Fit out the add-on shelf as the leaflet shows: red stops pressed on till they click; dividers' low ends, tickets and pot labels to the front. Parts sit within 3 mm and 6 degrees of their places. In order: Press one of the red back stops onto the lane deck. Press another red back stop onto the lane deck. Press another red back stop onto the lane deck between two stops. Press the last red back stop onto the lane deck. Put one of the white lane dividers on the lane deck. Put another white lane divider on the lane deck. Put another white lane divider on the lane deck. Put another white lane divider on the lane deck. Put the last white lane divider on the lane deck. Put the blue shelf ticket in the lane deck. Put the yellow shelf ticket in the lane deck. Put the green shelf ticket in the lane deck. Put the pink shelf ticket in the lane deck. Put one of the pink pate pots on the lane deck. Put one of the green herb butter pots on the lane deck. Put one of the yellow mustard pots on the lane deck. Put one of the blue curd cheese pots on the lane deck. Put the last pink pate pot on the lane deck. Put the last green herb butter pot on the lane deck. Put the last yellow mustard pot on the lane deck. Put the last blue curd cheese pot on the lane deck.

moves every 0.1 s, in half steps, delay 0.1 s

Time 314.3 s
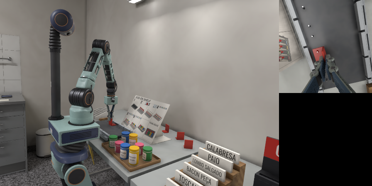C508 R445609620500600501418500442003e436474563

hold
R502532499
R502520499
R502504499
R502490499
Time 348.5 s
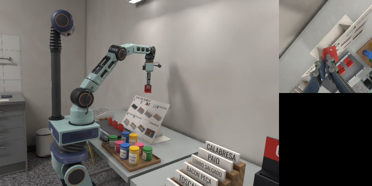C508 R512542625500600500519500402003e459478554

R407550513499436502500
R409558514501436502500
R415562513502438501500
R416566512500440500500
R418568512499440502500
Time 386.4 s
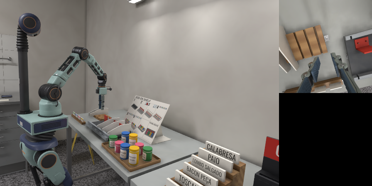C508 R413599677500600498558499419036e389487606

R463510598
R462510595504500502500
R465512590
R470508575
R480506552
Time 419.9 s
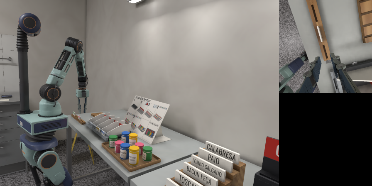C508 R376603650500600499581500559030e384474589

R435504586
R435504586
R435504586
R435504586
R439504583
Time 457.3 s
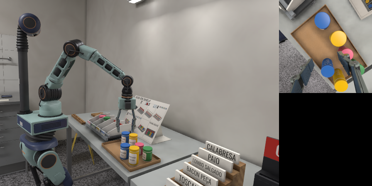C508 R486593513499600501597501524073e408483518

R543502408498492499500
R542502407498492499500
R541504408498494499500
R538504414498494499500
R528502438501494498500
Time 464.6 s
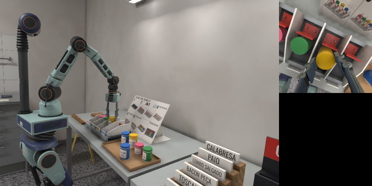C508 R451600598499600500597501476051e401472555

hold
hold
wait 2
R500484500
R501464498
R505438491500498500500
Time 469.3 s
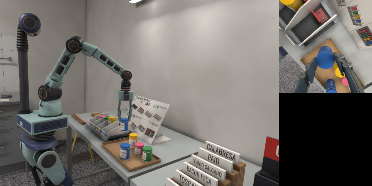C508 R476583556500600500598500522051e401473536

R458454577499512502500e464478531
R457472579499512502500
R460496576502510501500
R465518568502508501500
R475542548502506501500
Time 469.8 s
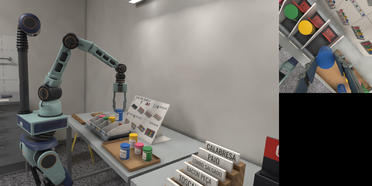C508 R465578577500600500599500512051e394469544

R485558528500504500500
R493562514
R496558507502502501500
R498546504
R500532500
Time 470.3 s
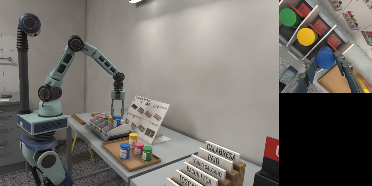C508 R463594581499600500600501509051e402472545

R500516500
hold
hold
R502504501
R504512502
R504516502500498500500
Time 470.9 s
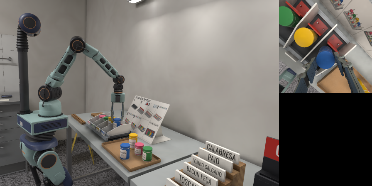C508 R463597581499600500600501509051e404474545

R502516501
R500516500
R500514500
R500508500
R500502500500500500507
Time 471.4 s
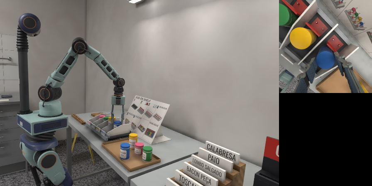C508 R463601581499600500599501510051e407475545

hold
hold
hold
hold
hold
R500484500
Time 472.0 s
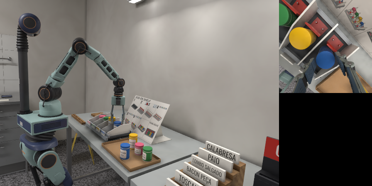C508 R463601581499600500599501510059e407475545

R502466496
R512450477500502500500
R524446454500502500515
R540468431500504500500e497502467
R549498415
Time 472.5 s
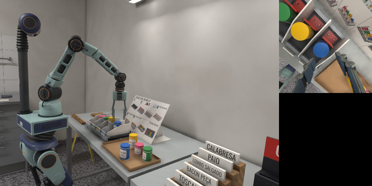C508 R468590572500600500600500509071e402473541

R557514403499504502500
R555514402500504500500
R554514404498504499500
R554514404498506499500
R555516407
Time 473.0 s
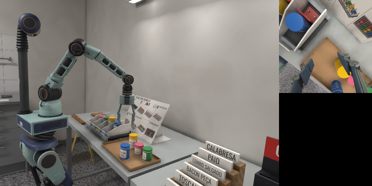C508 R484594546499600500600501504074e410480530

R556514405499504497500
R554514404499504497500
R553514406500504500500
R552514408500506500500
R549512415e528548463
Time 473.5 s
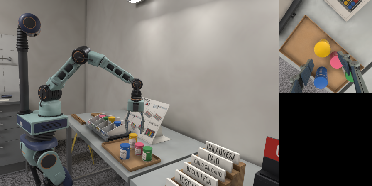C508 R499598520498600501600502500074e419493520

R537508438499502497500e519538472
R525506461499502497500
R511504483
hold
hold
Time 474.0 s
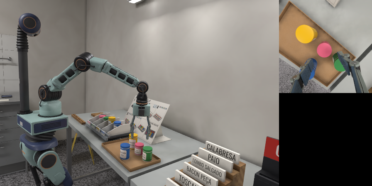C508 R505599510499600501600501499074e423499515

R499498502
hold
hold
R500510504500500500490
R501524512
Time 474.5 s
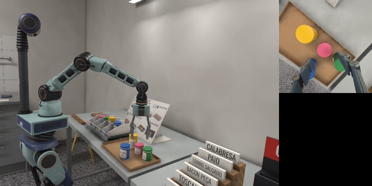C508 R505600511500600501600500499071e423499516

R501542516
R500552518
R499546511
R500534504
R502516501498500499500
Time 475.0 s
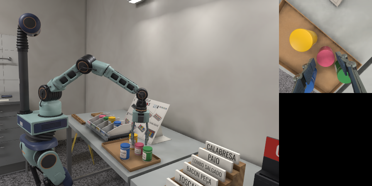C508 R505611514500600501600500499064e426503516

hold
hold
hold
R500500500500500500486
hold
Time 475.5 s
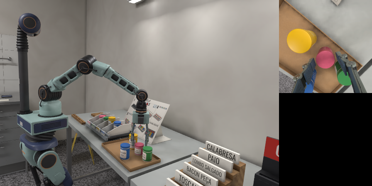C508 R505612514500600500600500499061e426503517

hold
hold
hold
hold
R500486500
R498468499
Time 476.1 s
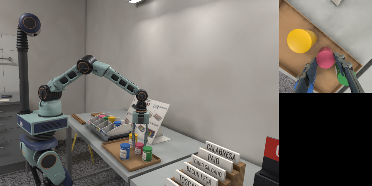C508 R505611514500600500600500499051e426502517

R497444501
R494424503
R487408507500502500500
R481400510
R467414528502504501500
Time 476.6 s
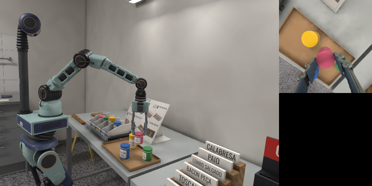C508 R502590516500600500600500498051e419492519

R453432548502506501500
R438460563499506502500e448444527
R431480572499506502500e446448531
R429490576500506500500e446452535
R426490577500508500500
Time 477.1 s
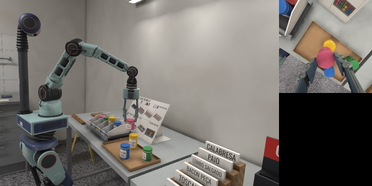C508 R485579533500600500600499492051e404477528

R426488579501508503500
R428488578501506503500
R429490576501506503500
R426490579501506503500
R427488580502506501500
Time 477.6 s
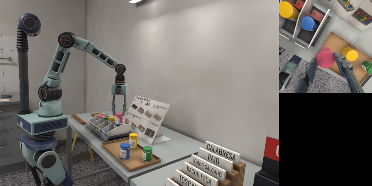C508 R465577554500600499599500486051e388467540

R428490578500506500500
R427490577499508502500
R427490577501508503500
R429488576502506501500
R428490578502506501500
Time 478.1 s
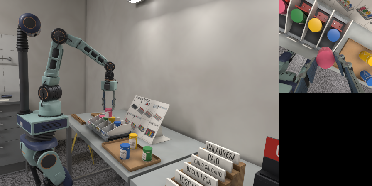C508 R444574575500600499598499479051e371462551

R427494580501506503500
R429498580501508503500
R433508582502510501500
R436518584502510501500
R444528586502510501500
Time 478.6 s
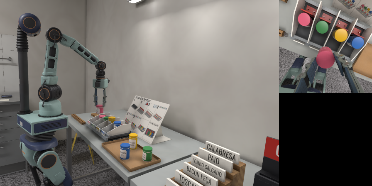C508 R425575597500600499596499471051e362461556

R450538584502510501500
R456548581502512501500e579510500
R462558577501512503500e600518507
R476570569502510501500e608528522
R489574555502508501500
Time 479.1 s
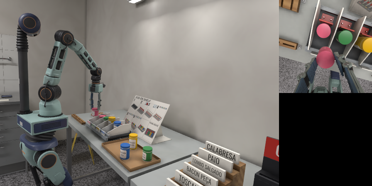C508 R414590618500600498592499461051e384465558

R496560534
R501540512502504501500
R500518500503502499500
R500506500
hold
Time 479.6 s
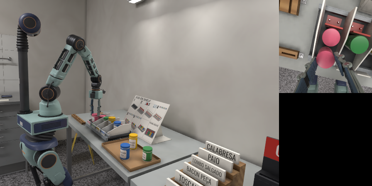C508 R413600623500600499591500459051e394469563

hold
R501498498
hold
R502502501
R504508502
R504512502
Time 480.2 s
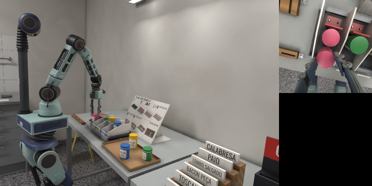C508 R414600623500600499591500459051e395470563

R502516501
R500518500
R500516500
R500510500
R500504500
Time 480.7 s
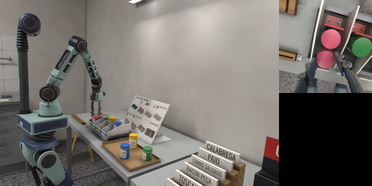C508 R414605623500600499591500459051e398471565

R500502500500500500507
hold
hold
hold
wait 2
R500484500
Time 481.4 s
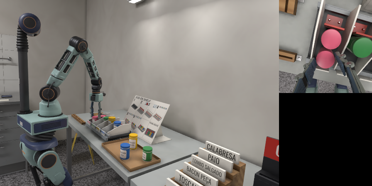C508 R414605623500600499591500459058e398471566

R501464498
R509440487498502499500
R521426473498506499515
R540442449500510500500
R556472426499514502500
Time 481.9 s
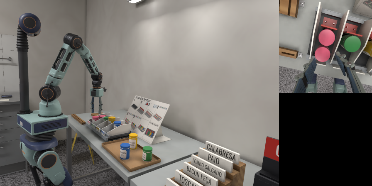C508 R417592619500600499590499456065e386465558

R567492413499516502500
R567502413500516500500e500498469
R566504412500516500500
R568504411498516499500
R568504411498516499500
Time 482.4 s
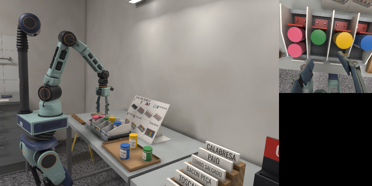C508 R435590596499600500582501443073e386465550

R566504415498516499500
R566504415499516497500
R566504415499516497500
R565504414498516499500e530516464
R566504412498516499500
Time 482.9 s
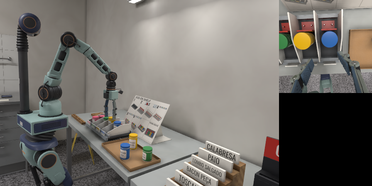C508 R454591572499600500572500431073e393468541

R567504413500516500500
R566504417498514499500
R566504415499516497500
R566504412499516497500
R566504412498516499500
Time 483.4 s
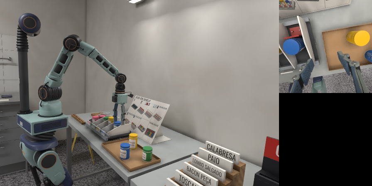C508 R473592548499600500561501421073e402475532

R566504415500516500500e538536461
R569504414501516498500e539540459
R566504412499516497500e538542466
R564504416498516499500e539544468
R566504417498516499500e542550470
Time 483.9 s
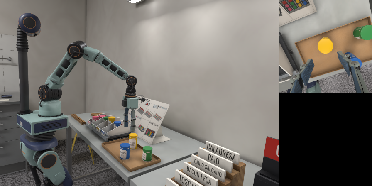C508 R491593525499600501548501413073e414487521

R566506415498516499500
R564506416499516497500
R563506418499516497500
R557508424498514499500
R539518450498508499500
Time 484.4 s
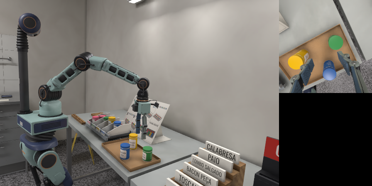C508 R509595501499600501535501406073e427505515

R520524479499504497500
R507514495
hold
hold
R500500500
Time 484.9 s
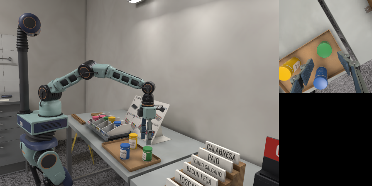C508 R513598497500600501532501405073e429510514

R500502500500500500490
R506510501
R512522504
R515542506
R517552506
